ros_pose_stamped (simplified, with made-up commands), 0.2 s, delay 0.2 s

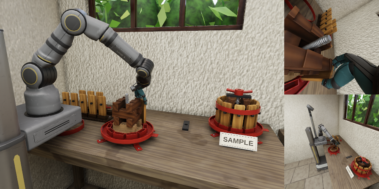R 347 -336 168, 26 -20 -95, 65 76 1, 36, tips 12 14 104, 20 65 105, 5 61 105. Base. Camera -503 -668 444, 90 35 -26, 37 -93 0
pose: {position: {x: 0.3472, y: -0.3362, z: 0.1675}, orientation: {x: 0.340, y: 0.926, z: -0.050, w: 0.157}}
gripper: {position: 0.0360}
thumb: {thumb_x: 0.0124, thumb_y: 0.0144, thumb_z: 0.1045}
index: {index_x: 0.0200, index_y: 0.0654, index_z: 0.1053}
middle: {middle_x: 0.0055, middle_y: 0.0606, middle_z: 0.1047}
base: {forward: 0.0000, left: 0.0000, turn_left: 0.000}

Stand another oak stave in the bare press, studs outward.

pose: {position: {x: 0.3471, y: -0.3370, z: 0.1641}, orientation: {x: 0.340, y: 0.926, z: -0.050, w: 0.157}}
gripper: {position: 0.0375}
thumb: {thumb_x: 0.0125, thumb_y: 0.0132, thumb_z: 0.1045}
index: {index_x: 0.0200, index_y: 0.0667, index_z: 0.1053}
middle: {middle_x: 0.0055, middle_y: 0.0621, middle_z: 0.1047}
